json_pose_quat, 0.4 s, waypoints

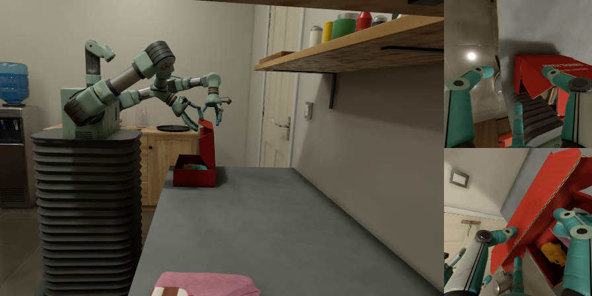R 506 6 279, 83 -3 -56, -56 1 -83, 87, tips 0 -9 145, 63 37 147, -63 36 147. L 583 225 254, 1 -33 -94, 54 -79 28, 92, tips 0 54 147, 47 -27 147, -47 -27 147. Base. Camera 470 -1425 443, 10 98 -20, 99 -9 4
{"right": {"position": [0.506, 0.006, 0.279], "rotation": [0.323, -0.615, 0.635, -0.339], "gripper": 0.087, "thumb": [0.000, -0.009, 0.145], "index": [0.063, 0.037, 0.147], "middle": [-0.063, 0.036, 0.147]}, "left": {"position": [0.583, 0.225, 0.254], "rotation": [0.161, 0.946, 0.278, -0.041], "gripper": 0.092, "thumb": [0.000, 0.054, 0.147], "index": [0.047, -0.027, 0.147], "middle": [-0.047, -0.027, 0.147]}, "base": [0.000, 0.000, 0.000]}

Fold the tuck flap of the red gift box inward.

{"right": {"position": [0.506, 0.006, 0.281], "rotation": [0.321, -0.616, 0.635, -0.338], "thumb": [0.000, -0.009, 0.144], "middle": [-0.063, 0.037, 0.147]}, "left": {"position": [0.583, 0.224, 0.256], "rotation": [0.162, 0.945, 0.282, -0.043], "gripper": 0.093, "thumb": [0.000, 0.055, 0.147]}}
